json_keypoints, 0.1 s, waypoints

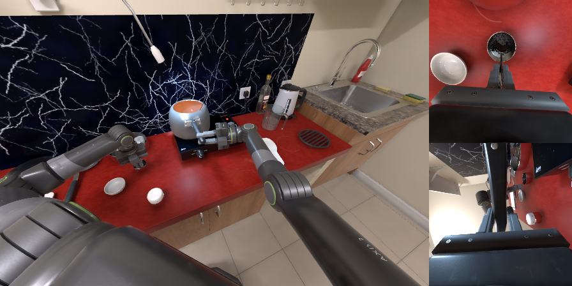R 537 273 1008, -42 90 -12, 2 -13 -99, 26. L 388 536 869, 8 13 -99, 82 -57 0, 6. Camera 132 37 1417, 67 28 -68, 39 -92 0
{"right": {"points": [586.9, 165.4, 1022.5, 536.3, 276.3, 1030.9, 537.2, 270.5, 984.9]}, "left": {"points": [378.1, 520.6, 987.4, 398.9, 528.5, 868.7, 377.4, 543.4, 868.9]}}

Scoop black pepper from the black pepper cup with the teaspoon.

{"right": {"points": [587.0, 165.6, 1023.4, 536.4, 276.3, 1029.7, 537.3, 271.0, 987.6]}, "left": {"points": [369.1, 508.5, 976.0, 396.3, 530.4, 860.7, 379.9, 541.7, 860.8]}}
